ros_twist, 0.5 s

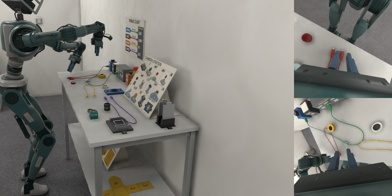R 505 -141 236, 0 43 -90, 1 -90 -43, 24. L 339 77 68, -48 -15 -87, -28 96 -1, 22. Base. Camera 67 -2061 572, 38 87 -32, 92 -39 4

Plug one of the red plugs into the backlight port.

right_twist: {linear: {x: 0.000, y: 0.000, z: 0.000}, angular: {x: 0.00, y: 0.00, z: 0.00}}
right_gripper: {position: 0.024}
left_twist: {linear: {x: -0.002, y: 0.005, z: -0.064}, angular: {x: 0.00, y: 0.00, z: 0.00}}
left_gripper: {position: 0.022}
cmd_vel: {linear: {x: 0.000, y: 0.000}, angular: {z: 0.000}}
